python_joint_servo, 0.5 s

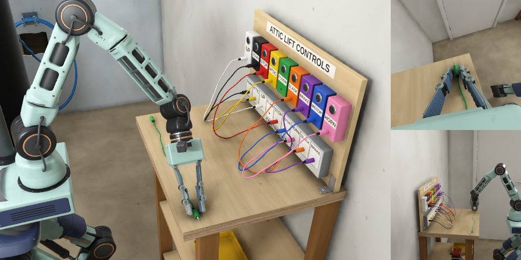R joints -10 23 -24 122 -49 38 118, 420 -252 24, 0 -62 -78, -100 0 0, 25. Torso joints 268. Base. Camera 159 -1032 823, 27 79 -55, 95 -32 0
arm.servo_j([-0.173, 0.406, -0.427, 2.133, -0.852, 0.672, 2.055])
arm.gripper.move(0.025)
torso.move(0.268)
base.move(0.000, 0.000, 0.000)

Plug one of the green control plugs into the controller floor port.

arm.servo_j([-0.167, 0.410, -0.422, 2.127, -0.841, 0.671, 2.044])
arm.gripper.move(0.000)
